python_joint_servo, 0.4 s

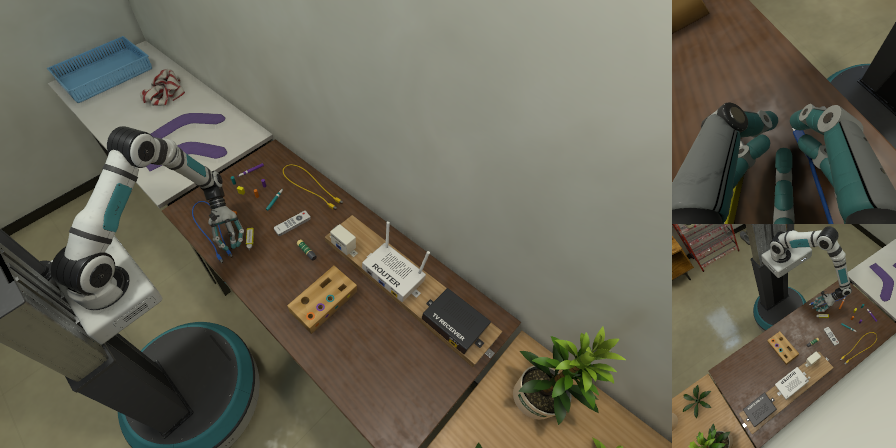R joints -23 55 99 147 -70 138, 459 32 800, -32 -70 -64, -13 70 -70, 31, tips 0 -23 147, 22 -7 147, 14 19 147, -14 19 147, -22 -7 147. Torso joints 676. Base. Camera 195 -902 2049, 39 46 -80, 72 -70 -5
arm.servo_j([-0.407, 0.968, 1.733, 2.562, -1.230, 2.411])
arm.gripper.move(0.031)
arm.move_thumb(0.000, -0.023, 0.147)
arm.move_index(0.022, -0.007, 0.147)
arm.move_middle(0.014, 0.019, 0.147)
arm.move_ring(-0.014, 0.019, 0.147)
arm.move_little(-0.022, -0.007, 0.147)
torso.move(0.676)
base.move(0.000, 0.000, 0.000)

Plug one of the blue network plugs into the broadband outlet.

arm.servo_j([-0.408, 0.985, 1.734, 2.558, -1.212, 2.422])
